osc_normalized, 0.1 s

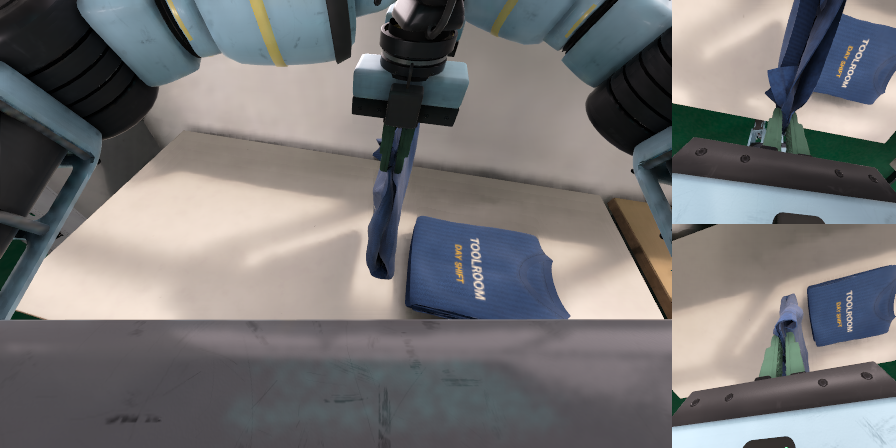R 573 -134 1205, 4 -1 -100, -26 -96 0, 7. L 378 -78 1203, -1 0 -100, -25 -97 1, 8. Base. Head 0 52. Camera 90 -1 1433, 62 0 -79, 0 -100 0

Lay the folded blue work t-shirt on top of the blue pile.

[0.000, 0.000, 0.000, 0.000, 0.000, 0.000, 0.90, 0.000, 0.000, 0.000, 0.000, 0.000, 0.000, 0.90, -0.012, -0.051, 0.000, 0.000, 0.000]
